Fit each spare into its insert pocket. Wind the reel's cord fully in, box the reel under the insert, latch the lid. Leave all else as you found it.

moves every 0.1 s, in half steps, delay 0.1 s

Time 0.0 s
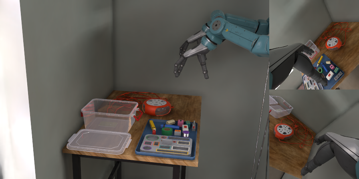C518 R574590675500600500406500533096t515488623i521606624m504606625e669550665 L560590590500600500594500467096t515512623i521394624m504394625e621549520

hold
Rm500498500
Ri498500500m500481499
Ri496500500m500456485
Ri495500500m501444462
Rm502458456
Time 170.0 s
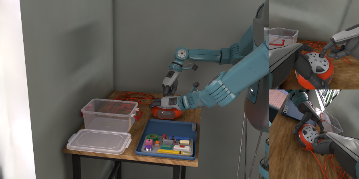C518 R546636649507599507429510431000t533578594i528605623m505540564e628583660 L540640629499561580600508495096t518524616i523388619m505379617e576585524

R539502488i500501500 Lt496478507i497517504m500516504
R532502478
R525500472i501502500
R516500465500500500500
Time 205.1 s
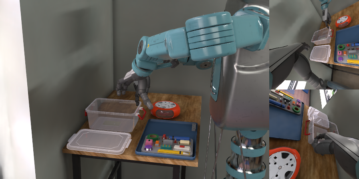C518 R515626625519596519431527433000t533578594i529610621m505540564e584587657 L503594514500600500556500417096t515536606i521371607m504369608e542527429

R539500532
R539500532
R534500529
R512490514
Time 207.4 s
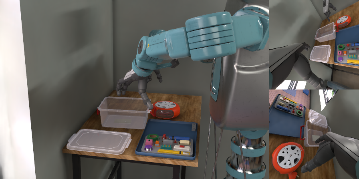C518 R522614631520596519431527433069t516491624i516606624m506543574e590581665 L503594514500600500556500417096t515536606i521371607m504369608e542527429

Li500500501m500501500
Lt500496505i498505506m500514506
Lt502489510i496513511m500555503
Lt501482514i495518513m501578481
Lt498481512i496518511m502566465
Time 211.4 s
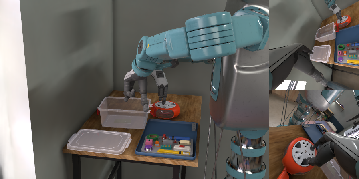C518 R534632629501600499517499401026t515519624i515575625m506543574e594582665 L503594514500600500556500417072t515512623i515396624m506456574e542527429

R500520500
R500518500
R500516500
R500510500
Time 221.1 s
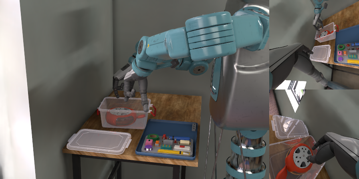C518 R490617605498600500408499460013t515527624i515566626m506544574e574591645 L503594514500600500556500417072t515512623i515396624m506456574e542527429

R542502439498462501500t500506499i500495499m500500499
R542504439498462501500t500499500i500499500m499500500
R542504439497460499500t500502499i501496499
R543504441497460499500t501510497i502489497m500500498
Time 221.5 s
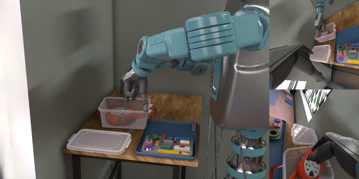C518 R498617592498600499423498437007t515531624i515562625m506544574e575591645 L503594514500600500556500417072t515512623i515396624m506456574e542527429

R543502441500462500500t500499500i500501500m501500500
R543502441500462500500t500498501m500500501
R542502439498462501500t499495502
R542504439498462501500i499502501
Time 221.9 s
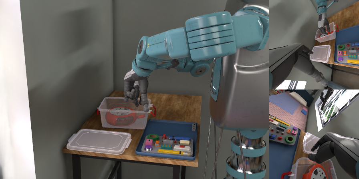C518 R507618579498600498444498417005t515532624i516561625m506544574e574592643 L503594514500600500556500417072t515512623i515396624m506456574e542527429

R542504439498462501500
R543506437499462498500
R549512430499464498500
R555520423498468501500
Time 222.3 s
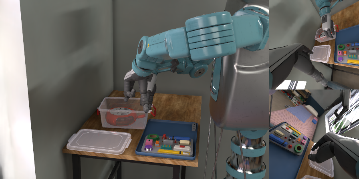C518 R516619566499600497468497405007t515531624i515562626m506544575e571592639 L503594514500600500556500417072t515512623i515396624m506456574e542527429

R559528422498478501500e509524453
R554534426500488500500
R544532439
R533528454
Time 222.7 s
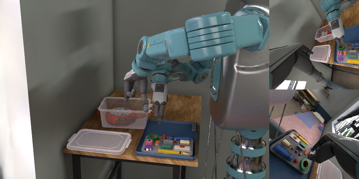C518 R528625550499600497482497402007t515531625i515562626m506544575e572597630 L503594514500600500556500417072t515512623i515396624m506456574e542527429

R522520469
R513512479
R507506491
hold
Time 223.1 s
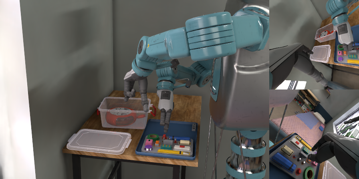C518 R532629543499600497482497402007t515531625i515562626m506544575e574599625 L503594514500600500556500417072t515512623i515396624m506456574e542527429

hold
hold
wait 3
R504516500499502498500
R511532500499506498500
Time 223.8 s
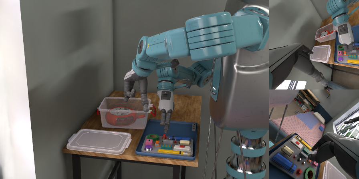C518 R532629543499600497482496402007t515531624i515562626m506544575e575599625 L503594514500600500556500417072t515512623i515396624m506456574e542527429

R513536499500506500500
R509532501500504500500
R504528500500502500500
R502524499
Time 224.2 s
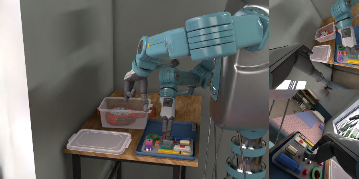C518 R534636543500600496478496402007t515531625i515562626m506544575e579601625 L503594514500600500556500417072t515512623i515396624m506456574e542527429

R502520499
R501520502
R501520502
R501520502t500502500i501496500
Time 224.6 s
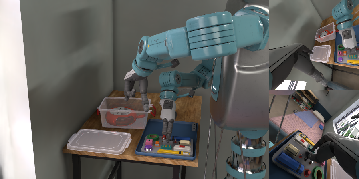C518 R534638543499600496478496403006t515532624i515562626m506544575e580601625 L503594514500600500556500417072t515512623i515396624m506456574e542527429

Rt500504500i501494500
Ri501494500
Ri500497500
Rt500503500i500499499
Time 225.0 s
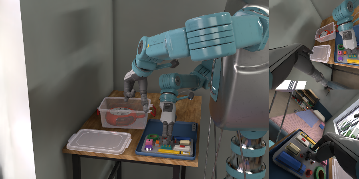C518 R534641543500600497478497402001t515535624i516558626m506544575e580601625 L503595514500600500556500417072t515512623i515396624m506456574e542527429

Rt500505498i501492497m500500499
Rt501516494i503480492m500500497
Rt503526488i506470485
Rt503529486i506469484m500500497
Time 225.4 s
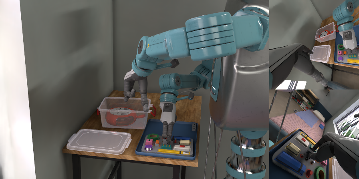C518 R534641543500600497478497402000t515536624i516556625m506544573e580601625 L503594514500600500556500417072t515512623i515396624m506456574e542527429

Rm500500497
Rt504529486m500500497
Rm500500497
Rm500500497
hold
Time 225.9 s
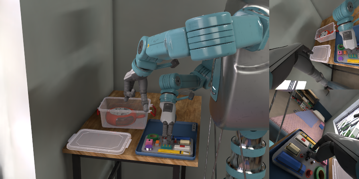C518 R534641543500600496478496402000t516537624i517555625m506544568e580601625 L503594514500600500556500417072t515512623i515396624m506456574e542527429

Rm500500497
hold
Rm500500497
hold
Rm500501498
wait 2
R500484500
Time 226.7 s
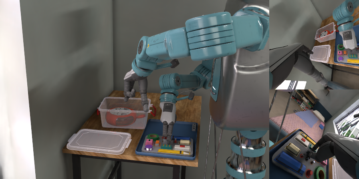C518 R534641543500600496478496402000t516537624i517555625m506545563e580601625 L503594514500600500556500417072t515512623i515396624m506456574e542527429

R499466503
R492450512
R485438521
R481430527
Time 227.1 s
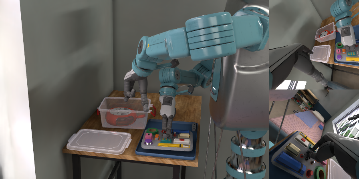C518 R533633545499600496478496403000t515537623i517555625m506545563e579601626 L503594514500600500556500417072t515512623i515396624m506456574e542527429

R477428529
R476432531
R472438537
R463456552500498500500
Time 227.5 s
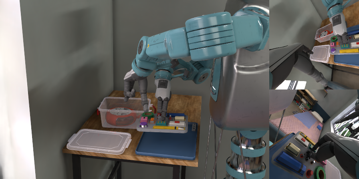C518 R529619551499600496478496402000t515537623i517555625m506545563e573597630 L503594514500600500556500417072t515512623i515396624m506456574e542527429

R453474565
R449490571500496500500
R447498571
R449502571500496500500
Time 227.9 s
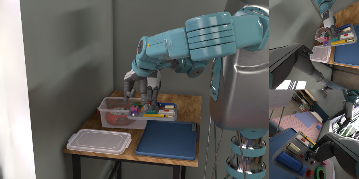C518 R519614565499600496480496402000t515537623i517555625m506545563e569592637 L503594514500600500556500417072t515512623i515396624m506456574e542527429

R447502571e492482523
R447502571502496499500
R447502571
R447500571500498500500
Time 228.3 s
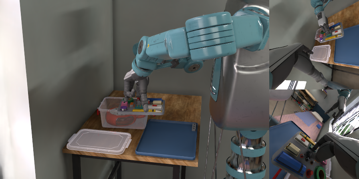C518 R508615580500600496483496402000t515537623i517555625m506545563e567587643 L503594514500600500556500417072t515512623i515396624m506456574e542527429

R449500571500496500500
R449500571
R450502568501498502500
R457500559501498502500
